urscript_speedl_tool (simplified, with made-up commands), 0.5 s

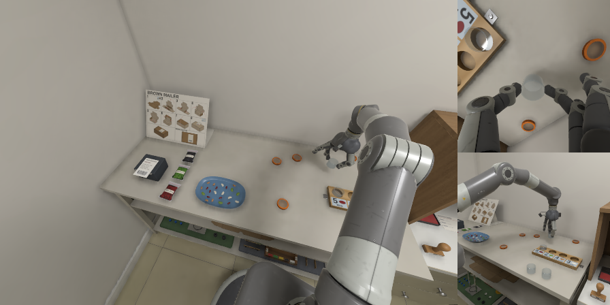R 552 675 570, 0 100 0, -49 0 87, 43, tips 0 -36 176, 30 97 176, 0 30 178, -30 97 176. Base. Camera 763, 0 73 68, 100 0 0

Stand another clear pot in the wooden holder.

speedl(in_tool([0.034, -0.173, 0.002, -0.02, 0.10, 0.34]), a=5)
rq_move(209)
set_thumb([0.000, 0.000, 0.000])
set_index([0.000, 0.000, 0.000])
set_middle([0.000, 0.000, 0.000])
set_ring([0.000, 0.000, 0.000])
set_base([0.000, 0.000, 0.000])
